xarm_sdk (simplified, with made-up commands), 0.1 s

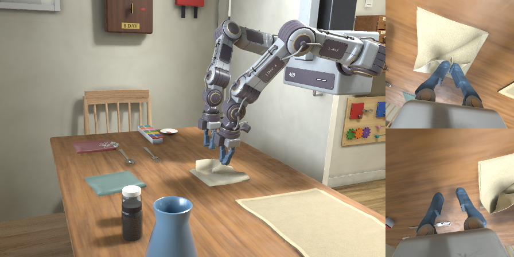R 401 -119 65, 0 0 -100, -7 100 0, 25. L 431 58 65, 1 -20 -98, -8 98 -20, 2. Base. Camera 993 1073 463, -39 -89 -25, -92 39 3
right.set_servo_cartesian([401.4, -118.9, 65.4, -179.7, 0.1, -175.9])
right.set_gripper_position(291)
left.set_servo_cartesian([431.3, 57.8, 65.4, -168.7, -0.5, -175.3])
left.set_gripper_position(21)
base.move(0.0, 0.0, 0.0)

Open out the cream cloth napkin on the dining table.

right.set_servo_cartesian([389.8, -78.7, 57.3, -179.8, 0.1, -175.9])
left.set_servo_cartesian([437.5, 67.6, 65.2, -166.2, 1.9, -186.3])
left.set_gripper_position(63)
base.move(-0.2, 0.3, 0.0)
